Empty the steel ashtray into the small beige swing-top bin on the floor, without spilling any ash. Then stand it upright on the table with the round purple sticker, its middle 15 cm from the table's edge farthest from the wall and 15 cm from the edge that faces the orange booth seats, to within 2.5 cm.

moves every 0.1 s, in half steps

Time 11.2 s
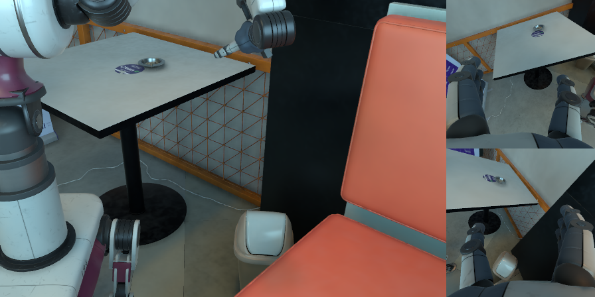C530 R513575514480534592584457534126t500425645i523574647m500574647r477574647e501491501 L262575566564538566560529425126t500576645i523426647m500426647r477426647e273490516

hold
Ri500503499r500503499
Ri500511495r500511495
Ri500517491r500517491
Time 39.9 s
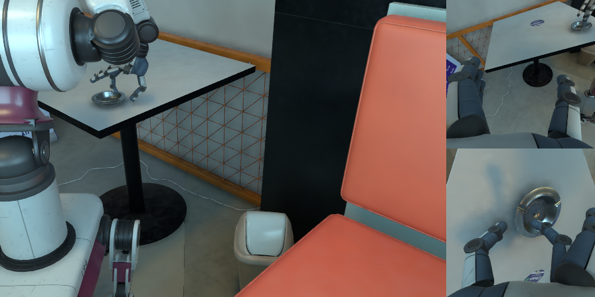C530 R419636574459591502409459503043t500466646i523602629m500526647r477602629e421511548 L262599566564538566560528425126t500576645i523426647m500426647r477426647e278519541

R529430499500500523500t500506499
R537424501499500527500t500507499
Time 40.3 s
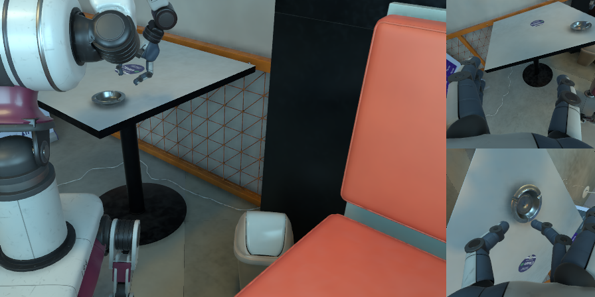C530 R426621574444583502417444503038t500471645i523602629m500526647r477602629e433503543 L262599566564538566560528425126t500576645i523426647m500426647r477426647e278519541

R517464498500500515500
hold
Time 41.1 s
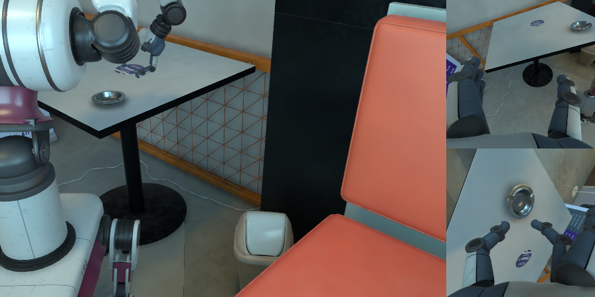C530 R428616574439579503421439503037t500472645i523602629m500526647r477602629e437502541 L262599566564538566560528425126t500576645i523426647m500426647r477426647e278519541

hold
hold
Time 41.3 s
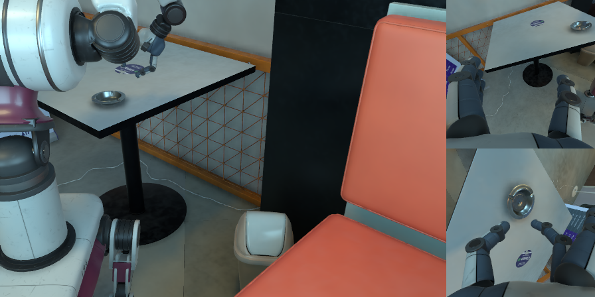C530 R428616574439579503421439502037t500472645i523602629m500526647r477602629e437502541 L262599566564538566560528425126t500576645i523426647m500426647r477426647e278519541

hold
hold
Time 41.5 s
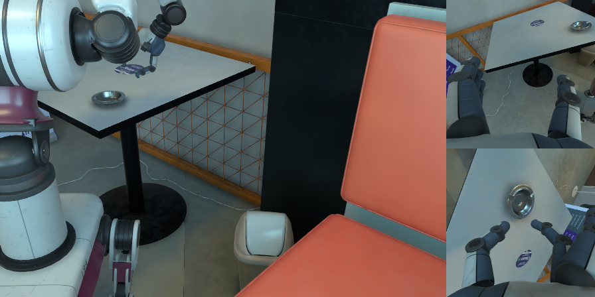C530 R428616574439579503421439502037t500472645i523602629m500526647r477602629e437502541 L262599566564538566560528425126t500576645i523426647m500426647r477426647e278519541

done
